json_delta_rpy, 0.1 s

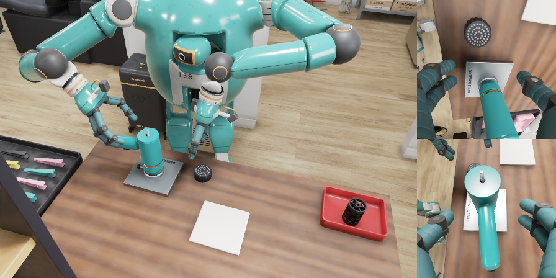R 418 -199 180, 18 66 -73, 97 -25 1, 85, tips 0 -52 145, 12 50 146, -12 51 146. L 426 -9 125, 15 -25 -96, 96 -20 20, 80, tips 0 49 146, 12 -48 147, -12 -47 147. Base. Camera 1079 7 763, -73 2 -69, 2 100 1

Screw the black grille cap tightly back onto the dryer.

{"right": {"position": {"x": -2.6, "y": -17.3, "z": 3.3}, "rotation": {"roll": 1.8, "pitch": -0.2, "yaw": -1.2}}, "left": {"position": {"x": 1.2, "y": 2.6, "z": -6.5}, "rotation": {"roll": 1.1, "pitch": 3.4, "yaw": 11.0}, "grip": 0.64}}
